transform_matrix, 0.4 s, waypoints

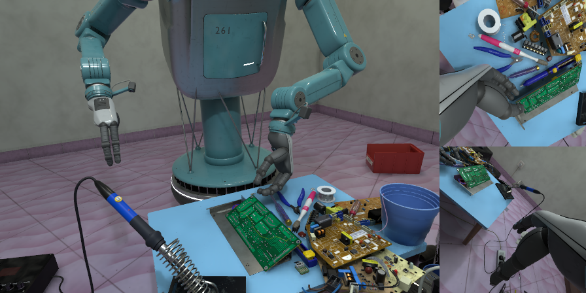R 314 -389 141, 0 0 -100, 100 0 0, 96, tips 15 -12 123, 21 106 124, 4 106 125. L 505 -75 60, 31 -85 -42, 1 -44 90, 19, tips 15 -29 124, 21 -64 125, 5 -64 125. Camera 1006 -322 359, -90 27 -33, 32 95 -7
right matrix: 0.000 1.000 -0.002 0.314 1.000 0.000 0.000 -0.389 0.000 -0.002 -1.000 0.141; gripper: 0.096; thumb: 0.015 -0.012 0.123; index: 0.021 0.106 0.124; middle: 0.004 0.106 0.125
left matrix: 0.950 0.012 0.313 0.505 0.287 -0.438 -0.852 -0.075 0.127 0.899 -0.420 0.060; gripper: 0.019; thumb: 0.015 -0.029 0.124; index: 0.021 -0.064 0.125; middle: 0.005 -0.064 0.125

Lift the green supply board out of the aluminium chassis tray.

left matrix: 0.950 0.014 0.313 0.506 0.287 -0.439 -0.851 -0.076 0.126 0.898 -0.421 0.056; gripper: 0.020; index: 0.021 -0.064 0.126; middle: 0.004 -0.064 0.125
